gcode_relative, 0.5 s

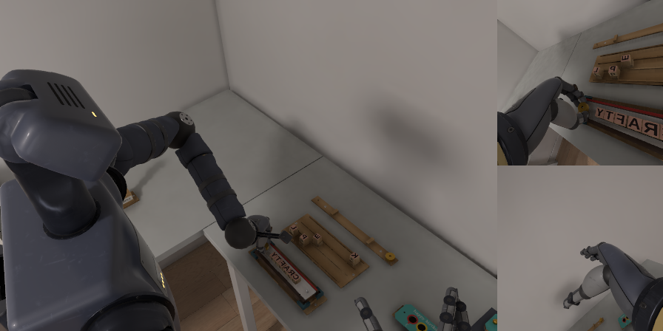R 418 -277 1305, 50 87 3, 85 -50 20, 96, tips 15 -12 123, 21 106 124, 4 106 125, -13 107 122, -28 104 102. L 407 229 866, 3 4 -100, -60 -80 -5, 16, tips 16 -31 124, 24 -63 125, 6 -62 125, -9 -40 61, -20 -39 55. Camera 145 -516 1878, 24 70 -67, 90 -42 -12

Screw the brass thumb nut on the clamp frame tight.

T2 G91 G1 X0.5 Y1.0 Z-0.5 A0.3 B0.1 C-57.6 S1.5
T2 M100 (ring) -0.4 -0.3 -3.0
T2 M100 (little) -0.5 -0.1 -2.1
